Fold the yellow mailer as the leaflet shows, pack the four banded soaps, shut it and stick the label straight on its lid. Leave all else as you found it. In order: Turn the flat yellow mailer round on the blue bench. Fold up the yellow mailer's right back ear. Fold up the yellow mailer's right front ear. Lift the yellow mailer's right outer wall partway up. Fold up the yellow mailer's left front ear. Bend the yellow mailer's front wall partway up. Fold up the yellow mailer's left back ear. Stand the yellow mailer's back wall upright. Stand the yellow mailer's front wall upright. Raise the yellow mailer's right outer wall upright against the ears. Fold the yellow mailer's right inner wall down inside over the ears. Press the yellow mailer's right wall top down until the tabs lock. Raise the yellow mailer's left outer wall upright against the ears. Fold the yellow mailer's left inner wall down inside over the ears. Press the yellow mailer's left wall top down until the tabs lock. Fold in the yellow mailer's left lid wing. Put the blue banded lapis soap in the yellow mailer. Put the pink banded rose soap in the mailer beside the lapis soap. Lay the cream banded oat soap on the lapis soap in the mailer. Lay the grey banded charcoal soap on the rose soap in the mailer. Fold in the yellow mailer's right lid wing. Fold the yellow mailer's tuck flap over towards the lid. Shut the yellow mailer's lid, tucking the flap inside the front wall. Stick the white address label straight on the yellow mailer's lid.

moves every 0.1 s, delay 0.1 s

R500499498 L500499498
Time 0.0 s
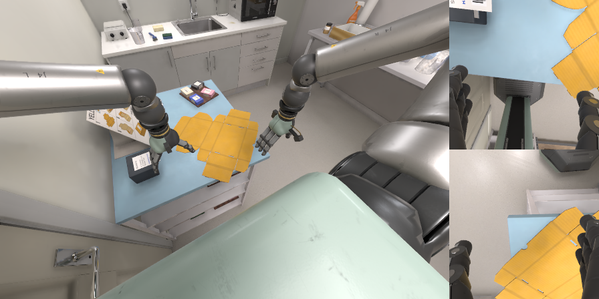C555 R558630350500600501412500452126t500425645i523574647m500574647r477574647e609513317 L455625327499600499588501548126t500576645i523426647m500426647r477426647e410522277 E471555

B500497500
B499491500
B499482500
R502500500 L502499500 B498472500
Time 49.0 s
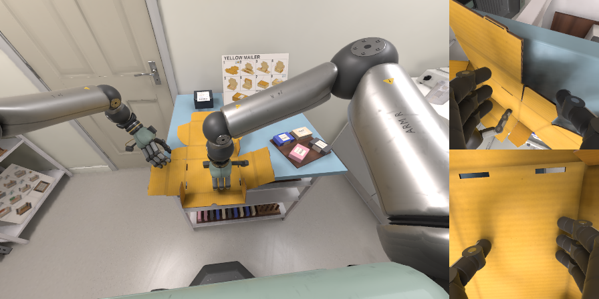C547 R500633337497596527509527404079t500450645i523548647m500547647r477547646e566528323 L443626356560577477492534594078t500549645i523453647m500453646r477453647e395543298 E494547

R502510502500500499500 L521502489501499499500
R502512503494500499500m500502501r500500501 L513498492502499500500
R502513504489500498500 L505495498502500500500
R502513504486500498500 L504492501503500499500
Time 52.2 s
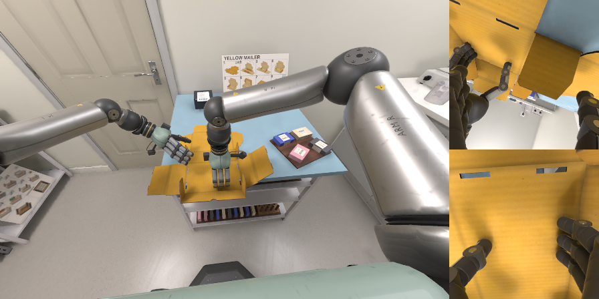C547 R500635338500600499509499400079t500451645i523547647m500548647r477548647e566532323 L465619360581559496483529594126t500576645i523426647m500426646r477426647e384555289 E494547

L500508497499500498500
Ri500499500 L500508497500500498500
L500508498500499498500
L500508498499499498500
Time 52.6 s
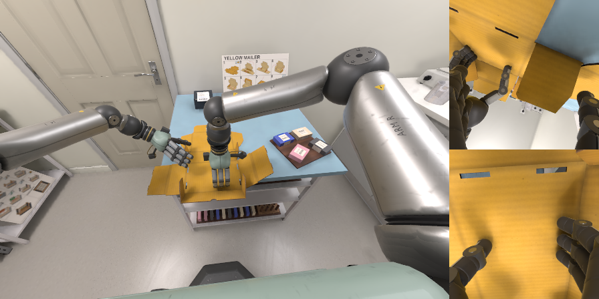C547 R500635338500600499509499400079t500451645i523547647m500548647r477548647e566532323 L465622359582556496484531594126t500576645i523426647m500426646r477426647e383558288 E494547

L500508498
L500507497500500499500
Rm500499500
L501500499
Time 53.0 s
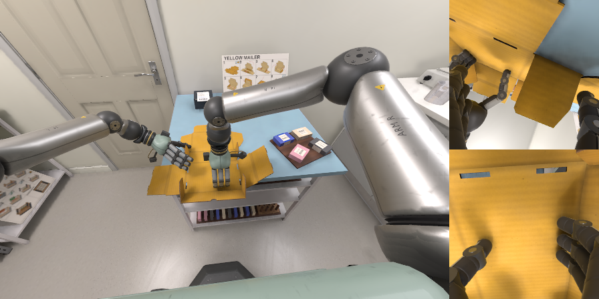C547 R500635338500600499509499400079t500451645i523547647m500548647r477548647e566532323 L464625358584555496484532593126t500576645i523426647m500426646r477426647e382561287 E494547

Ri500500501r500499500
L501500500
Rt500502501
hold
hold
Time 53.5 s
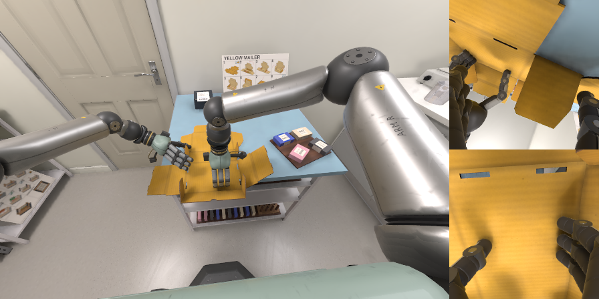C547 R500635338500600499509499400079t500451645i523547647m500548646r477548646e565532323 L465625358584555496484532594126t500576645i523426647m500426646r477426647e382561287 E494547

Rr500498501
hold
L501500500
Ri500501500
Rt500502500
R502511498 L501500498
R502512498 L502501495500501499500
R502513498m500498501 L502501494
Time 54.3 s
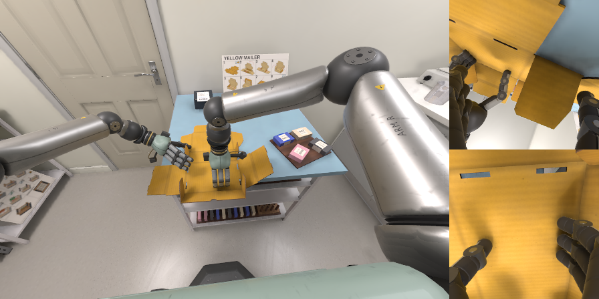C547 R500635339499600500509500400079t500451645i523547646m500548646r477548646e566532323 L465625358584554496484532594126t500576645i523426647m500426646r477426647e382562287 E494547

R502514498 L502500495
L501498495500501499500
L501495494501500497500
L501490492502499495500t500498501
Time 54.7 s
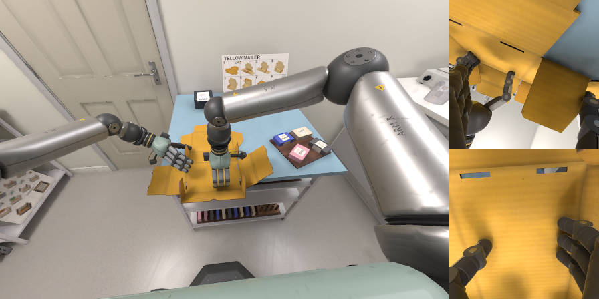C547 R500635339499600499509499400079t500451645i523548646m500548646r477548646e566532324 L465625356585553495486531594126t500578644i523426647m500426646r477426647e380562285 E494547

Rm500497501r500497501 L501487489503499493500t500497501
L502485486503499492500t500495502
L502484483501498491500
Rt500501501i500500501 L502484481500498490500t500493503
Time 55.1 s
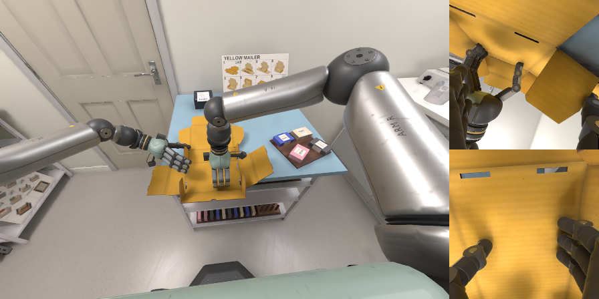C547 R500635339499600499509499400079t500451645i523548646m500549646r477548647e566532323 L465619351590544499487529595126t500580643i523426647m500426646r477426647e374565277 E494547

L502486479500499489500t500492504
Rm500496501 L503489477500499490500t500491504
Rr500496501 L503493475499499492500t500490504
L503496475499499493500
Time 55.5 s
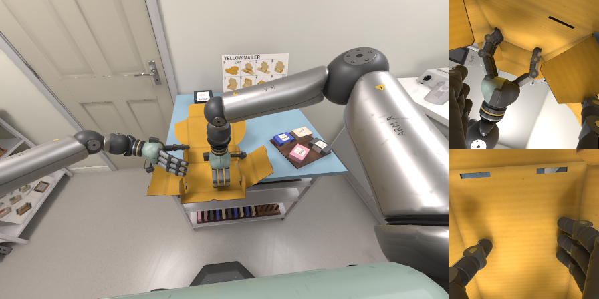C547 R500635339500600499510500400079t500451645i523547647m500548647r477548647e566532324 L466614343595531501489530595126t500578644i523426647m500426646r477426647e369568267 E494547

Rt500501500 L504499475498499494500t500491504
Ri500501501 L503502474497499495500
L503505475496499495500
L502505482
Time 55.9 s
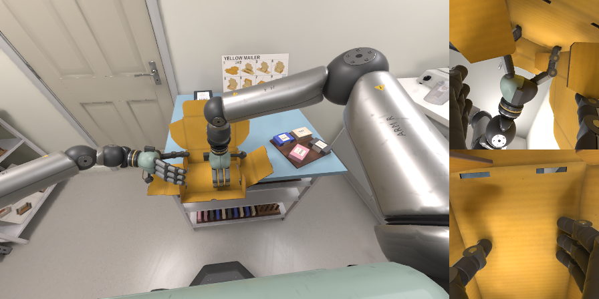C547 R500635339500600499510499400079t500451645i523547647m500548647r477548647e565532324 L467613332597523502490532594126t500572646i523426647m500426646r477426647e365570259 E494547

Lt500498500
Lt500503499
Lt500506498
Lt500505498i500501500m500502501r500501500
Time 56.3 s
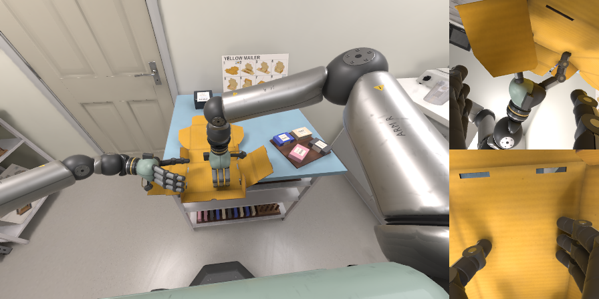C547 R500635339500600499510499400079t500451645i523547647m500548647r477548647e565532324 L467614329598521502490534593126t500570647i523426647m500426646r477426647e365571257 E494547

Ri500502501 L492498499499502505500t500499498i500505500m500505500r500504500e499490502
L480496499499505512500t500494499i500508500m500508500r500508500e498480503
Rm500496500 L474496500500506516500t500491499i500510500m500510500r500510500e498477506
Ri500502500 L474497501499507516500t500490499i500510499m500510499r500511499
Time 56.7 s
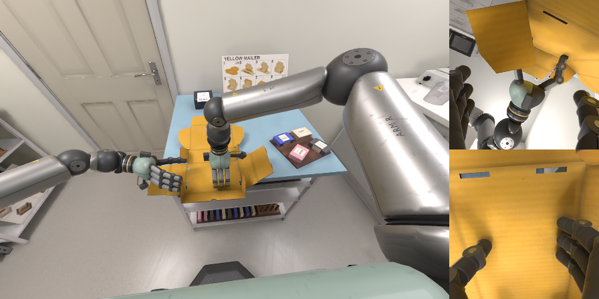C547 R500635339500600499510499400079t500451645i523547647m500548647r477548647e565532324 L463614329596529499491534594122t500571646i523431647m500431647r477430647e364567258 E494547

L480499506499506514500t500492500i500510500m500511500r500510500
Rt500502501 L489501510499505511500t500493500i500510500m500510500r500510500
L494503513500504509500t500494500i500504500m500505500r500504500
L496504514500503508500t500494499i500504500m500504500r500504500
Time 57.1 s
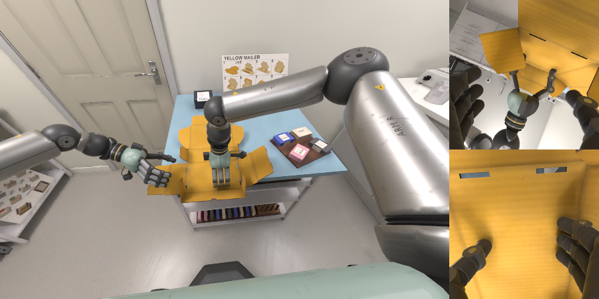C547 R500634339499600499510499400079t500451645i523547646m500548646r477548647e566532324 L453613332587549491492533594098t500560646i523444647m500445647r477444647e367558265 E494547

L497504515499503508500t500500501m500503500
Ri500503501 L497504516499503508500t500504500i500499500m500501500r500499500
L497505516500503509500t500501500i500501500r500501500
L497505515500503508500t500496499
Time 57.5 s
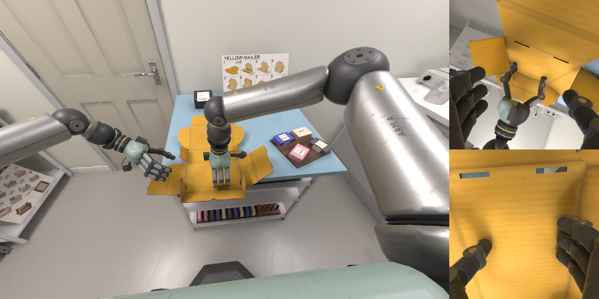C547 R500634339499600499510499400079t500451645i523547646m500548646r477548647e566532324 L451615338580558487492533594095t500560646i523446647m500447647r477446647e372554275 E494547

L496504515500503508500t500487500i500506500m500506500r500506500
L496504516500503508500t500499499i500499500m500501500r500499500
L497504515500503508500t500499500i500501500r500501500
L499504514500503508500i500499500m500497500r500498500
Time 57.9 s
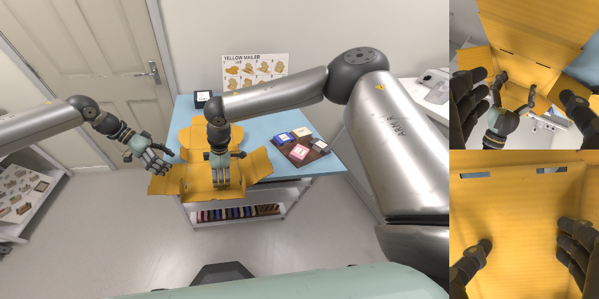C547 R500634339500600499510499400079t500451645i523547647m500548646r477548647e566532324 L449617345572567483492532595086t500553645i523448647m500450647r477448647e379550284 E494547

Rm500496501 L509502511500503508500
L523497507501502507500
Rr500496501 L532496504502502509500
Rt500501501 L536496504502503512500
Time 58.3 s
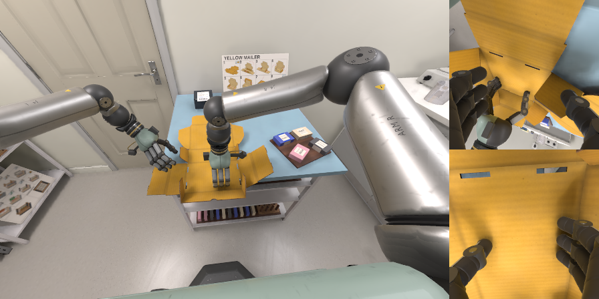C547 R500634339500600499510499400079t500451645i523548647m500548647r477548647e565532324 L454618348563575481492530595090t500555645i523448647m500447647r477447647e386546291 E494547

L537501506502504513500e533485525
L536508507501503511500
Rr500495500 L530515508501502509500
L523522508501502507500t500500499
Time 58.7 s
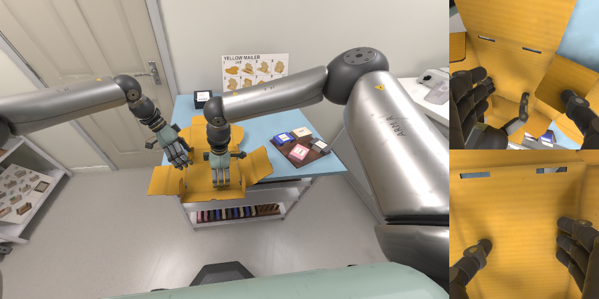C547 R499635339499600499510500400079t500451645i523547647m500547647r477548647e565532324 L469620351548586480492526596090t500555645i523448647m500447647r477447647e399543301 E494547

L516521507501501504500
Rt500501500 L510515505501500502500i500499500
L505498503502500500500t500505500i500496500m500496500r500496500
L501477502503500498500t500510500i500492500m500492500r500493500
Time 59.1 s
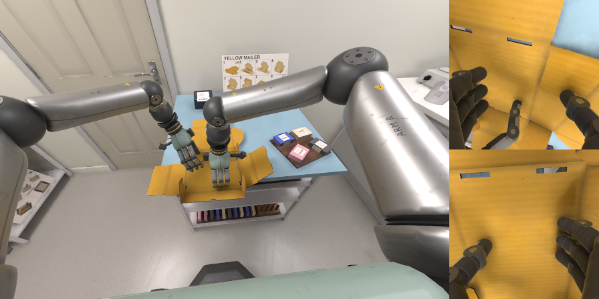C547 R500635339500600500510500400079t500451645i523547647m500547647r477547646e565532324 L475627354542589481492524597089t500554645i523447647m500447647r477447647e405544305 E494547

L493464502503498493500t500513500i500490500m500490500r500490500
L485464501502497487500t500514499i500488500m500489500r500489500
Ri500504500r500497500 L483472502502496483500t500511500i500488500m500489500r500488500
L486483502501494482500t500511500i500491500m500489500r500488499
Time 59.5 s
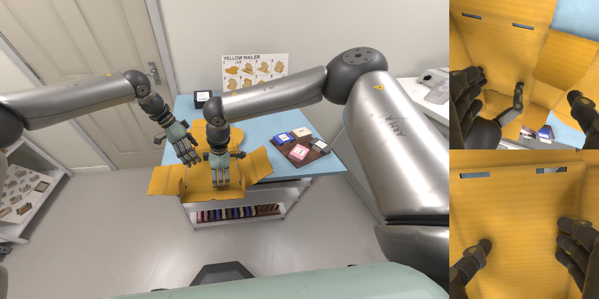C547 R499635339500600499510499400079t500451645i523547647m500547647r477547646e565532324 L471612355555583487492521597114t500567645i523435647m500436647r477436647e393543297 E494547

Rr500497501 L490494502500493483500i500493500m500492500
R503514498r500498501 L493501503500493485500t500504500
L495505503500493486500
L496508502499493487500
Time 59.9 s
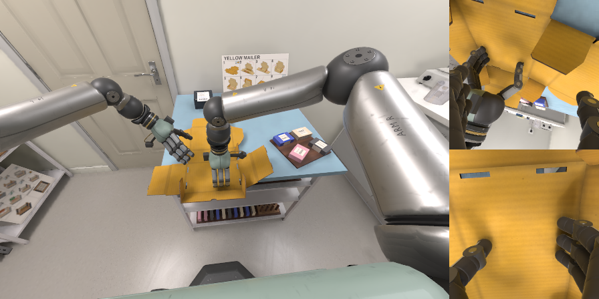C547 R500635339500600499510499400079t500451645i523547646m500547646r477547646e565532324 L468610355572569493488523597126t500576645i523426647m500426647r477426646e384550290 E494547

L496510501499494489500
L497512501499496490500
L498514501499497492500
L499516500499498495500
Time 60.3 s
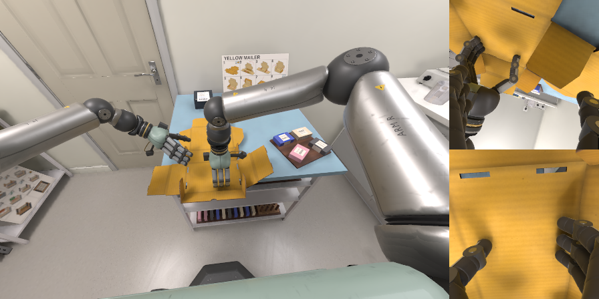C547 R500635339500600499510499400079t500451645i523547646m500547646r477547646e566532324 L466615356584554498484527595126t500576645i523426647m500426647r477425646e379562284 E494547

Rr500499501 L499516500498499496500
Rm500497501 L499516500498499497500
L500512500499500498500
Ri500504501
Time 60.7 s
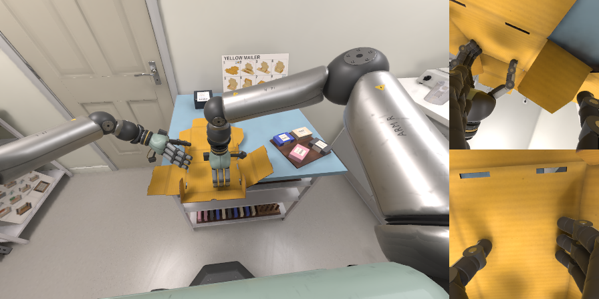C547 R500635339499600499510499400079t500451645i523547646m500548646r477547646e566532324 L465621356587549499484530594126t500576645i523426647m500426647r477425646e379566283 E494547

L502501500500500500500
hold
Rr500499501
L501501498500500499500
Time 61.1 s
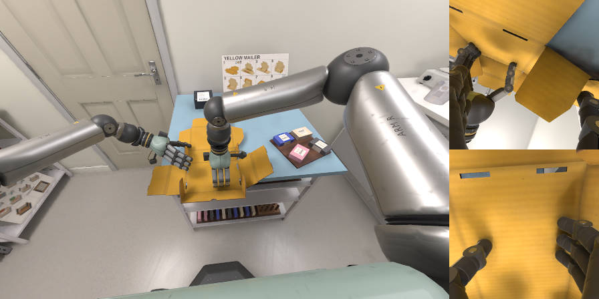C547 R500635339500600499510499400079t500451645i523547647m500548647r477547647e566532324 L465622356587549499485530594126t500576645i523426647m500426647r477425646e379566283 E494547

Rr500500501 L501503496
L501504495501499498500
L501502494501499497500
L500498494501499495500
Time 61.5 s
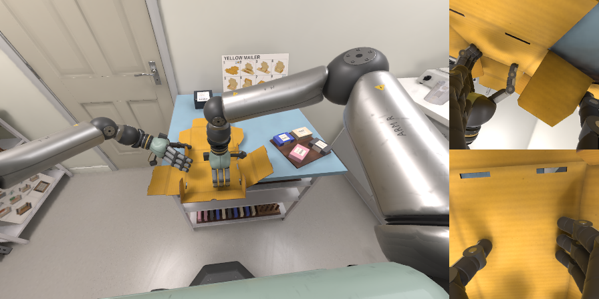C547 R500635339500600499510499400079t500451645i523548647m500548647r477547647e565532324 L465623355589546500485530594126t500576644i523426647m500426647r477425646e377568281 E494547

L501495493502499494500
Ri500504500 L501493491502499494500
Rr500500501 L501490489501499493500
L501489487500499493500t500497502
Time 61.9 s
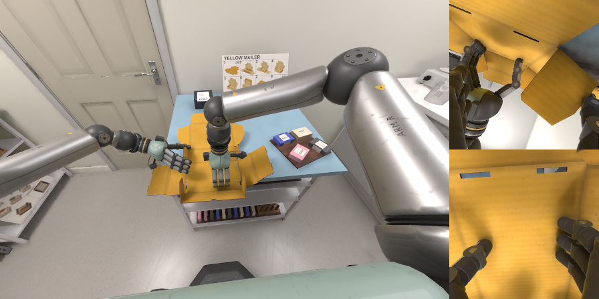C547 R500635339500600499510499400079t500451645i523548647m500548647r477547647e566532324 L466621352592540502486528595126t500578644i523426647m500426647r477425646e375570277 E494547

L502490486500499493500
L502490484500499493500
L502491483499499493500t500495503
Rr500501501 L502493487499500495500
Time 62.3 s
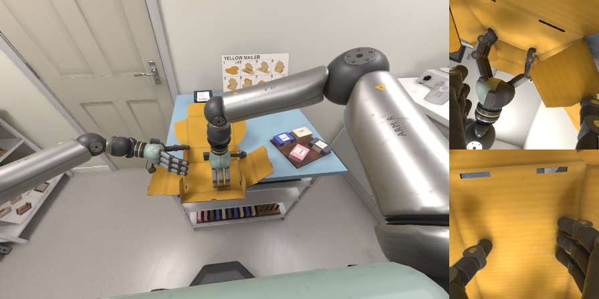C547 R500635339499600499510499400079t500451645i523548647m500548647r477547647e566532324 L466615345596529504487529595126t500578644i523426647m500426647r477425646e370573267 E494547

Lt500494503
Rt500500501 Lt500494502
hold
Rm500496500 Lt500495501
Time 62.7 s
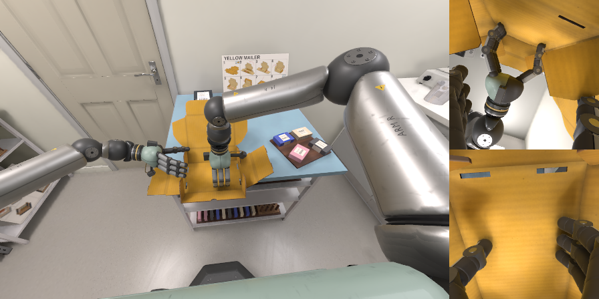C547 R500635339499600499510499400079t500451645i523548647m500548647r477547647e566532324 L466614343597526504488530595126t500575646i523426647m500426647r477425646e369573266 E494547

L502499495499499499500
L503497487498499498500
L503497481497499497500
L503499479497499497500t500498501
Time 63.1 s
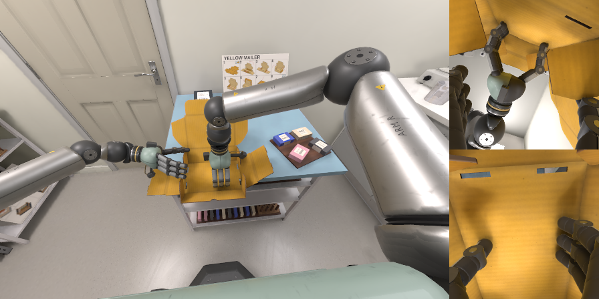C547 R500635339499600500510500400078t500451645i523548646m500547646r477547647e566532324 L466613340597524504488531594126t500574645i523426647m500426647r477425646e367574262 E494547

L504501479497500498500e494496488
L504504480496500499500e495496489
Rr500502501 L503504484t500498501
hold
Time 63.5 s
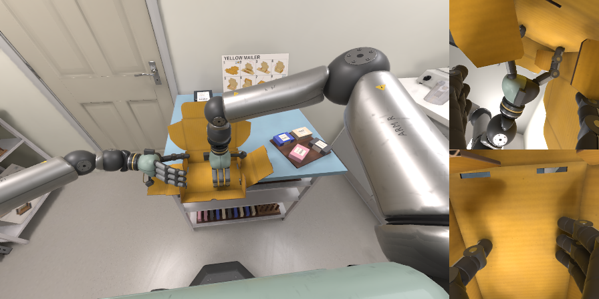C547 R500635339499600500510500400078t500451645i523548646m500547646r477547647e566532324 L468614331598522504488534593126t500574645i523426647m500426647r477425646e365573257 E494547

Ri500504501m500497501 L501501498t500499500
Lt500501500
Rt500499500
L500503500t500502499i500501500m500501500r500501501
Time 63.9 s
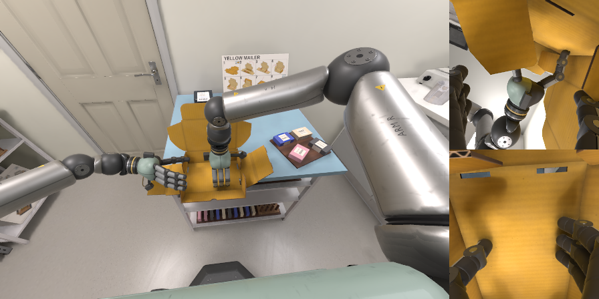C547 R500635339499600500510500400078t500451645i523548647m500547647r477547647e566532324 L468614330598521504489534593126t500573646i523426647m500426647r477425646e365572257 E494547

Rr500502500 L500511495505500502500
L499519490512499503500t500500499m500502500r500503501
Rm500498500 L499517493508499502500t500498499i500504500m500504500r500506500
L500510500t500495499i500507500m500507500r500509500
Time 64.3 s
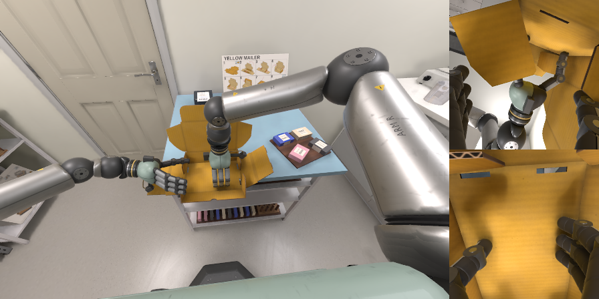C547 R500635339500600499509499400078t500451645i523547647m500547647r477547647e565532324 L467618327597523507488522597126t500571646i523427647m500428647r477427647e364573254 E494547

L500506505497500500500t500494498i500510499m500510499r500510499
Rm500499501r500503501 L500505506496499500500t500500499i500499500m500499500r500499500
L500505506496499500500t500501499i500500501m500501500r500500501
Rr500504501 L500505506495500500500t500498500i500502501m500503501r500503501
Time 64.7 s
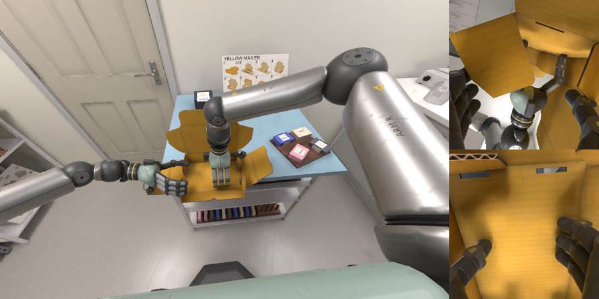C547 R500635339500600499509499400078t500451645i523547647m500547646r477547646e565532324 L467618328597523508487522597109t500561647i523433647m500434647r477434647e364573255 E494547

L500505506t500497500i500506501m500507501
L500505506495500499500t500501500i500504500m500504501r500504500
Rm500499500 L501505505t500501499i500503500m500503500r500503500
L500505505496499500500t500502499i500503500
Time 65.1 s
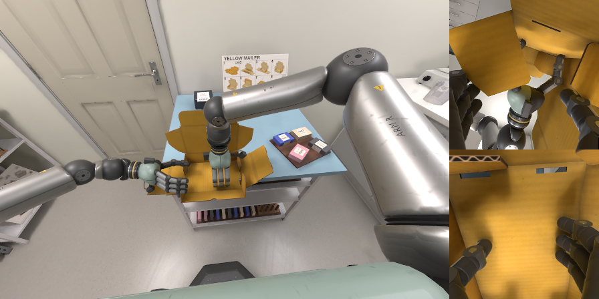C547 R500635339500600499509499400078t500451645i523547647m500547647r477547647e565532324 L467618329597522507488525596098t500554648i523437648m500438648r477439648e365574256 E494547

Rm500500501 L500505506495499500500t500501499i500503500m500503500r500503500
L499505506t500502499i500504500m500503500r500503500
Rr500504500 L499505506496499500500t500502499i500505500m500504500r500504500
L499505506495499500500t500502499i500505500
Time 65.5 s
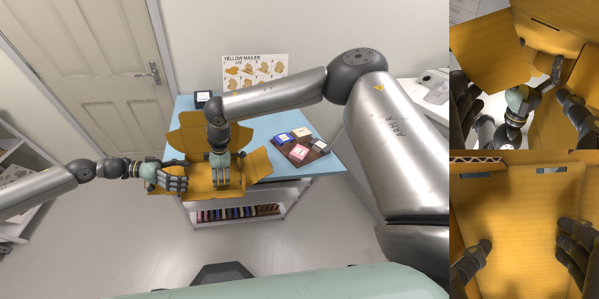C547 R500635339500600499509499400078t500451645i523548647m500547647r477547647e565532324 L467618331597523507487527595089t500549648i523439648m500442648r477442648e365574257 E494547

L500505506t500503499i500505500m500504500r500504500
Ri500505500r500505500 L500505506496500500500t500503499i500505500m500504500r500504500
L500505506495500500500t500503499i500505500m500504500r500504500
Rm500501501 L500505506t500503499i500505500m500504500r500504500
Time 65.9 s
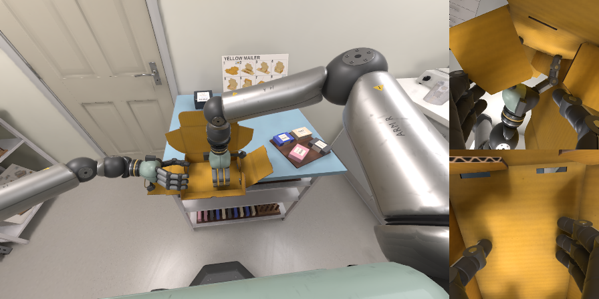C547 R500635339500600499509499400078t500451645i523548647m500547647r477548646e565532325 L467618332597523506487531594080t500544647i523443647m500446648r477446648e366574258 E494547

L500506506496499500500t500503499i500506500m500504500r500504500
R503513498 L499506506496499500500t500503499i500506500m500504499r500504499
R503512498 L499506506496499500500t500503499i500506500m500504499r500504499
Ri500504500r500502500 L499506506496499500500t500503499i500507500m500504499r500504499
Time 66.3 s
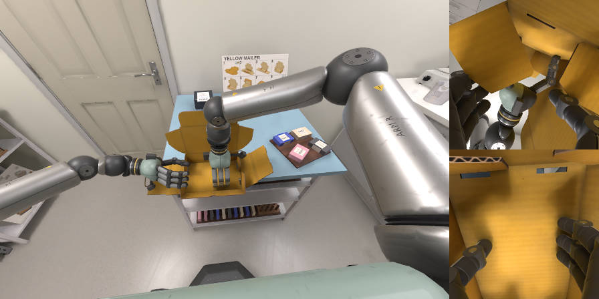C547 R500635339500600499509499400078t500451645i523548647m500547647r477549647e565532324 L467618333597523506486533593070t500539646i523447647m500451647r477451647e366574259 E494547

R503511498 L499506506496499500500t500497499i500513500m500510500r500510500
Rr500501501 Lt500497499i500514500m500510500r500510500
L500506505t500497500i500513500m500510500r500510500
L500505505t500497499i500513499m500509499r500509499
